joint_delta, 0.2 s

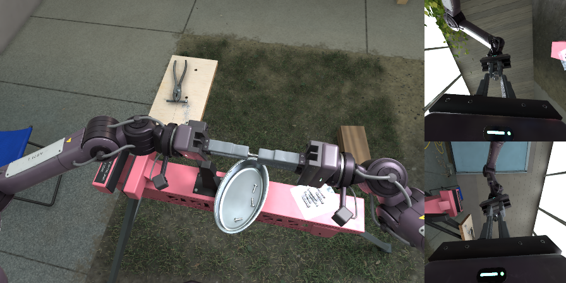R joints -39 129 1 108 69 47 -160, 450 -142 369, 0 100 0, -7 0 100, 12. L joints 62 44 -63 113 -20 22 145, 451 -99 370, 0 -100 0, 31 0 -95, 25. Torso joints 718. Camera 191 -131 878, 47 16 -87, 22 -97 -6

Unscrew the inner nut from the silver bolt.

R506460527510441523753488 L543515444502545507247500
